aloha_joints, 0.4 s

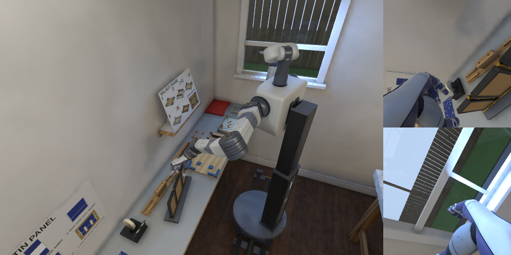R joints 34 15 29 143 -16 -96 102, 444 -499 637, 98 -20 5, -18 -93 -31, 96, tips 15 -12 123, 21 106 124, 4 106 125, -13 107 122, -28 104 102. L joints 65 116 -103 126 22 -59 67, 251 626 279, -26 41 -87, -84 -54 0, 32, tips 15 -14 124, 15 -79 125, 6 -43 74, -10 -40 66, -22 -39 59. Torso joints 889. Base. Camera -433 1087 1245, 60 -52 -61, -69 -72 -6
[1.134, 2.024, -1.791, 2.198, 0.379, -1.029, 1.174, 0.33, 0.015, -0.014, 0.124, 0.015, -0.079, 0.125, 0.006, -0.043, 0.074, -0.010, -0.040, 0.066, -0.022, -0.039, 0.059, 0.586, 0.259, 0.503, 2.490, -0.275, -1.677, 1.779, 1.00, 0.015, -0.012, 0.123, 0.021, 0.106, 0.124, 0.004, 0.106, 0.125, -0.013, 0.107, 0.122, -0.028, 0.104, 0.102, 0.889, 0.000, 0.000, 0.000]

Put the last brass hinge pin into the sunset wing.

[1.127, 2.059, -1.750, 2.251, 0.413, -1.060, 1.147, 0.33, 0.015, -0.014, 0.124, 0.015, -0.079, 0.125, 0.006, -0.043, 0.074, -0.010, -0.040, 0.066, -0.021, -0.039, 0.059, 0.586, 0.259, 0.503, 2.490, -0.275, -1.676, 1.779, 1.00, 0.015, -0.012, 0.123, 0.021, 0.106, 0.124, 0.004, 0.106, 0.125, -0.013, 0.107, 0.122, -0.028, 0.104, 0.102, 0.889, 0.000, 0.000, 0.000]
